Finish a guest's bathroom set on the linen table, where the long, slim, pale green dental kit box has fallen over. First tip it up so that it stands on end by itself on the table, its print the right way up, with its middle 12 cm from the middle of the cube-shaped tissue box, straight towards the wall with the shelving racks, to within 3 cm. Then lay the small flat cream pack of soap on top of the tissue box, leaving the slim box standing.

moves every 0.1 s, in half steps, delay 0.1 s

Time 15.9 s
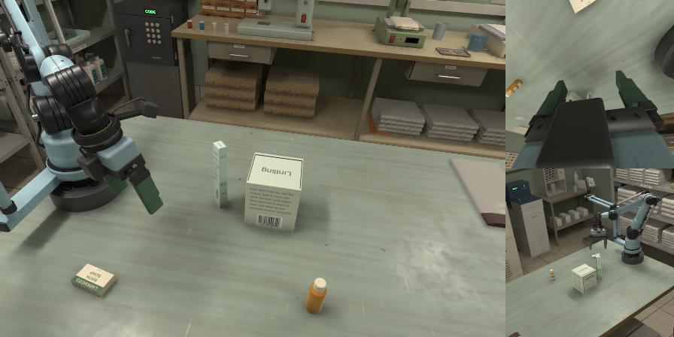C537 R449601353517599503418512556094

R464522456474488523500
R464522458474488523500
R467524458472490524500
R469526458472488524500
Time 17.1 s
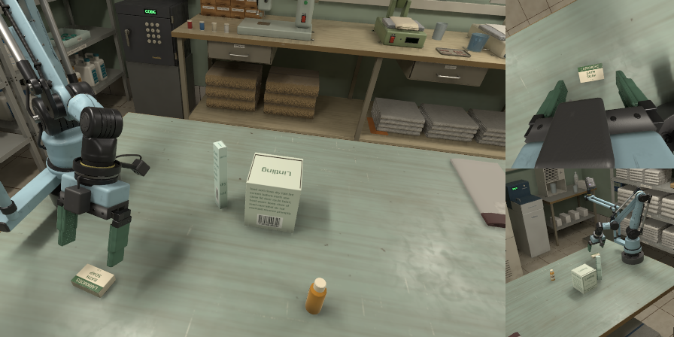C537 R435613334485591462407500537094

hold
hold
R497526495
R494554488
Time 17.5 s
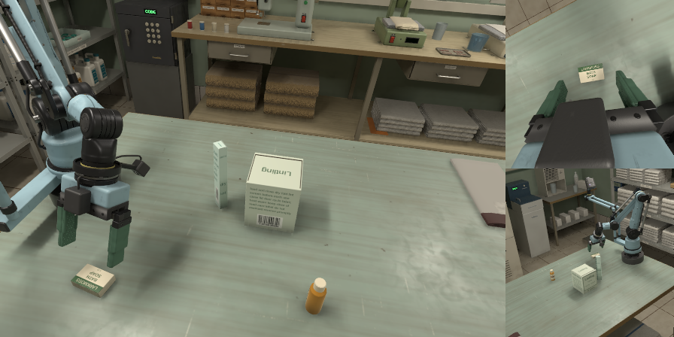C537 R435615334485591462407500537094

R493562483
R494554485
R495540491
R497528495500498500461
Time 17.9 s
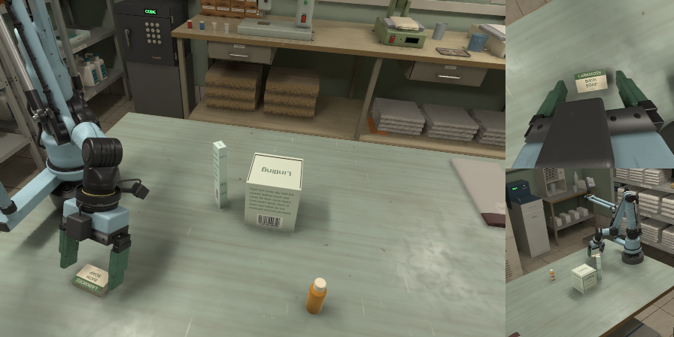C537 R433626331485591462407500537094

R498516496
R499508498500500500500
hold
R500500500
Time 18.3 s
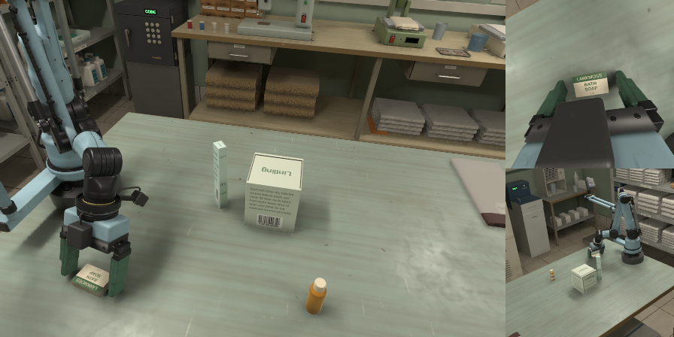C537 R433628330485591462407500536083

hold
hold
hold
hold
R508480503500496500500
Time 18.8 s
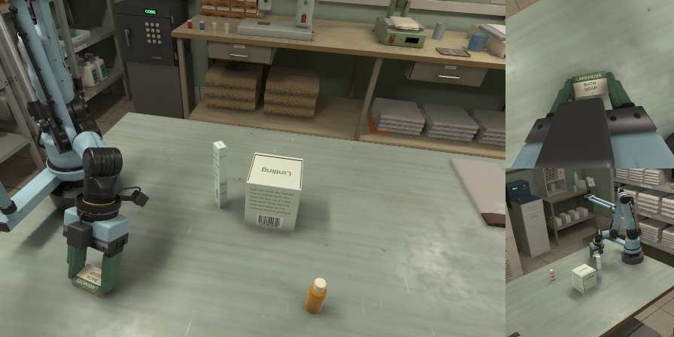C537 R433628330485591462407500536061

R519456510500492500500
R540436524500480500500
R563428535500468500500
R579430544499460498500
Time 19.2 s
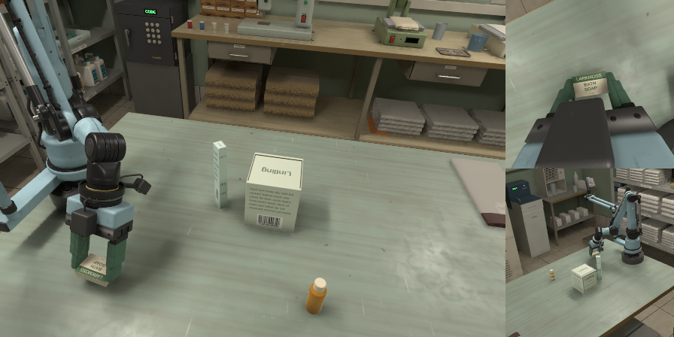C537 R439618334488591461404499527061

R587436550499458498500
R590442552500460500500
R594446555500460500500
R594452555502460499500
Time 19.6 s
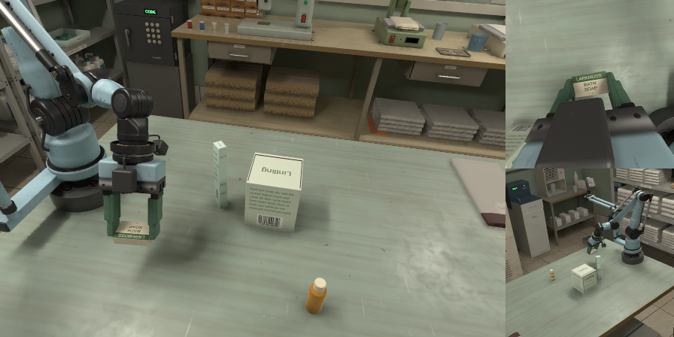C537 R457605344500591459400499499061

R596456558501458497500
R597458558501458497500
R598460559500460500500
R601464560500460500500
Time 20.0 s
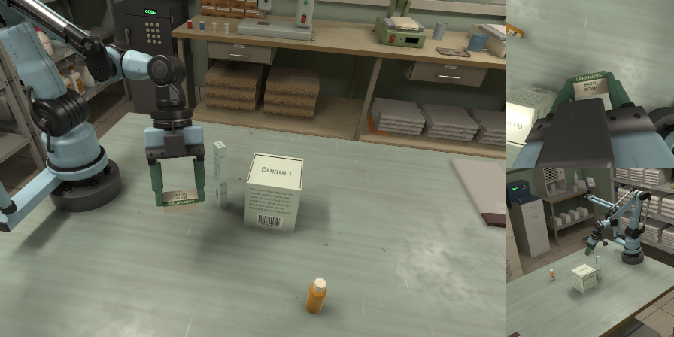C537 R476596355512591461405500470061

R602468562502458499500
R602472562502458499500
R602478562502458499500
R601488565501460497500
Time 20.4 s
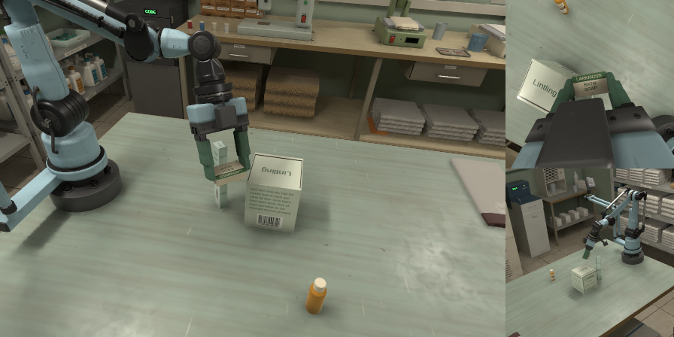C537 R497589368522591466417499444061

R598498564499460498500
R577514548500468500500
R553528533502476499500
R527524517
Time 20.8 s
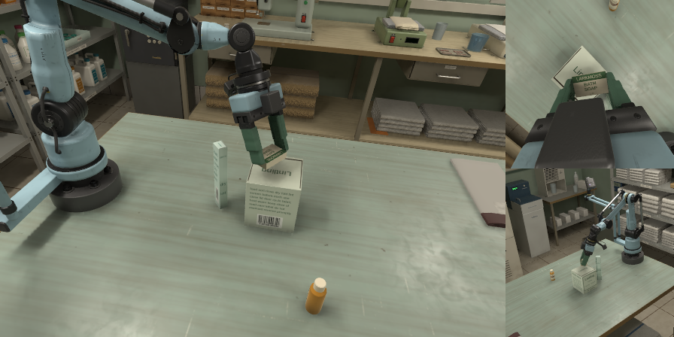C537 R515590379530591473434499425061

R510512506
R500504500500500500500
hold
hold
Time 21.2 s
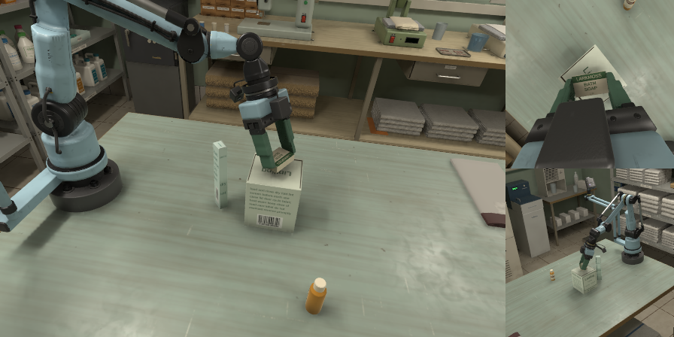C537 R517593380532591474437500423061

R500512500
R498522501
R498522501
R500516500
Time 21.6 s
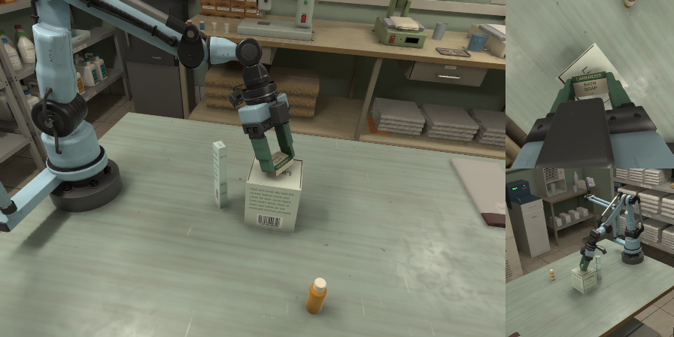C537 R517596380532591474436500423061

R500510500
R500506500
hold
hold
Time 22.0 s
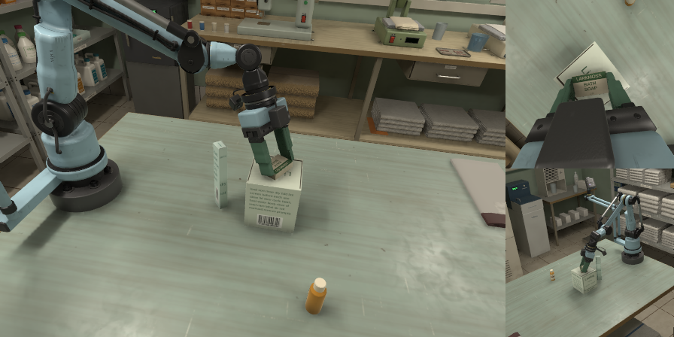C537 R517597380532591474436500423061

hold
R500500500
hold
hold
hold
R500500500500500500524
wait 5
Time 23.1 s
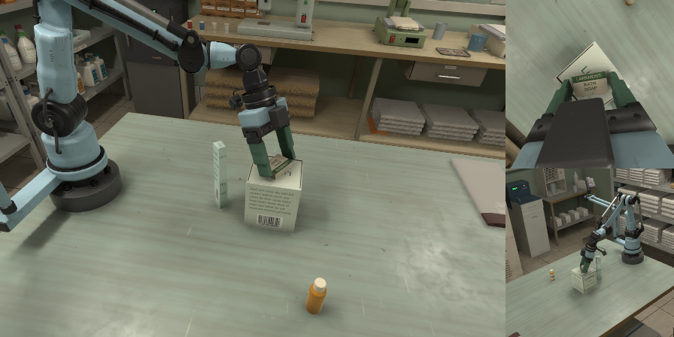C537 R517597380532591474436500423085

R498494501500500500509
R494474505
R489448510
R483420515
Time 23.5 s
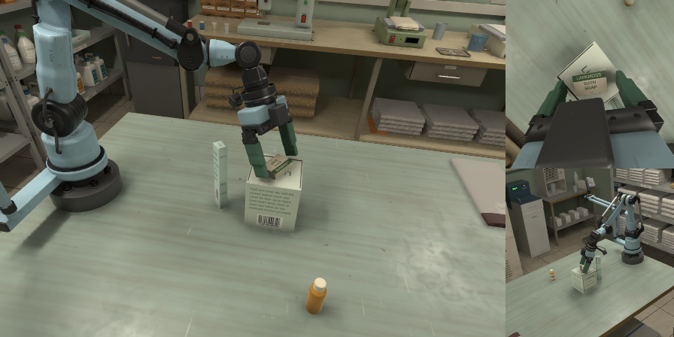C537 R516593381532591474436500423094

R480402517
R479396516
R481402515
R484422513
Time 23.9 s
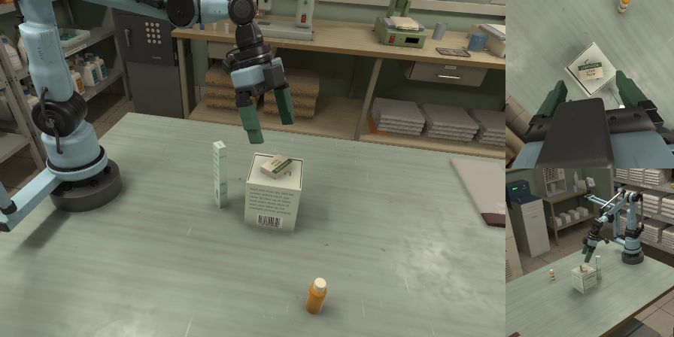C537 R512573384531591474436500423094

R489444510
R496472505
R498492501
hold
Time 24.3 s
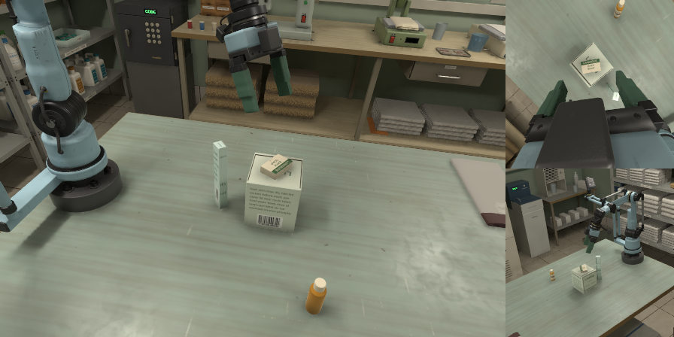C537 R510564386532591474436500423094

hold
hold
hold
hold
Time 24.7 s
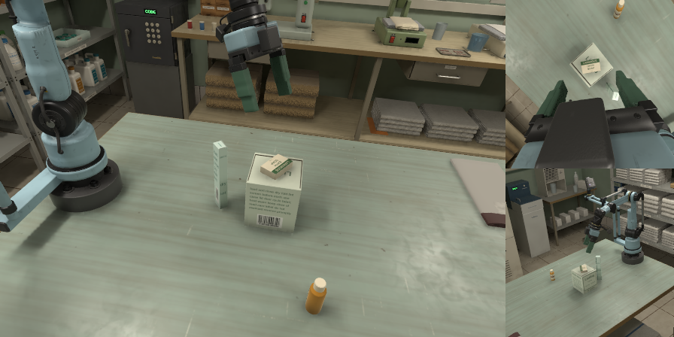C537 R510564386532591474436500423094

hold
hold
hold
hold
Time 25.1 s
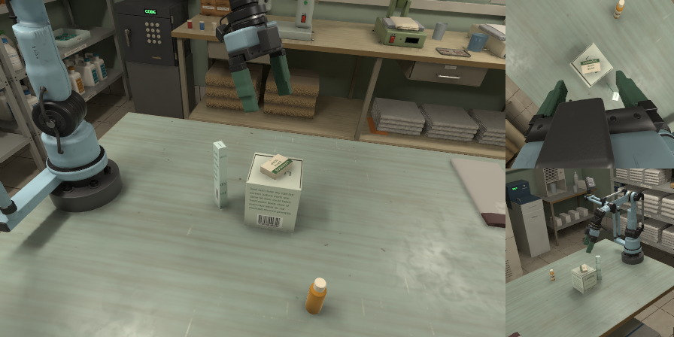C537 R510564386532591474436500423094

done
